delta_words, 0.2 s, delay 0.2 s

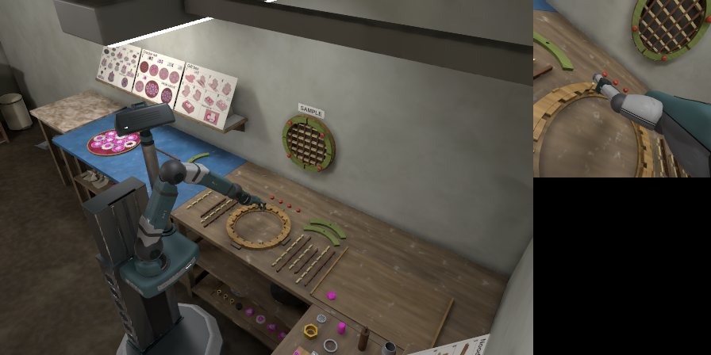R -80 1293 1466, 0 100 0, 77 0 63, 30, tips 101 59 73, 21 103 125, 4 104 125. Base. Camera 1393, -1 59 81, 100 1 0

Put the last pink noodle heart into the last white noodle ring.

R right 0 tipaway 0 open 2t503497499i500500500m500500500 B580500500
